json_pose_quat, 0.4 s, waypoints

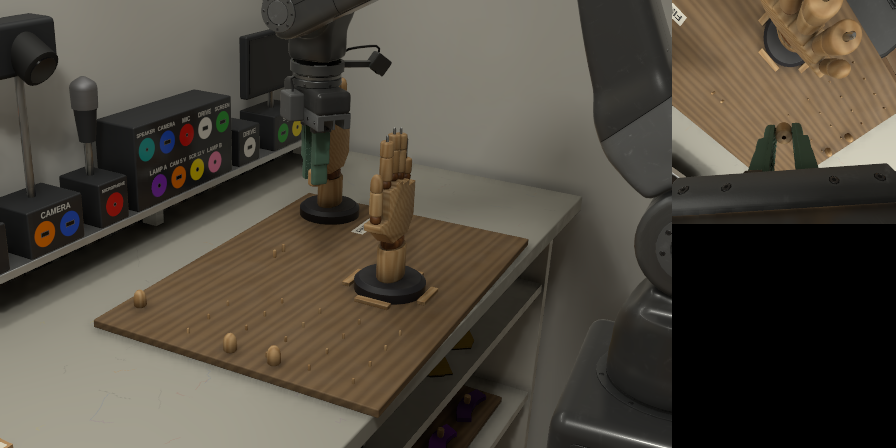R 550 -92 196, 0 0 -100, -77 64 0, 17. Base. Camera 55 940 585, 38 -85 -38, -91 -42 3
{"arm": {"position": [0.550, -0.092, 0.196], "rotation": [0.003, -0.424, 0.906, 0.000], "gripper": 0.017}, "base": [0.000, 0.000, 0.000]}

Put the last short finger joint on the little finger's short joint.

{"arm": {"position": [0.493, -0.159, 0.276], "rotation": [0.001, -0.616, 0.788, -0.002], "gripper": 0.000}}
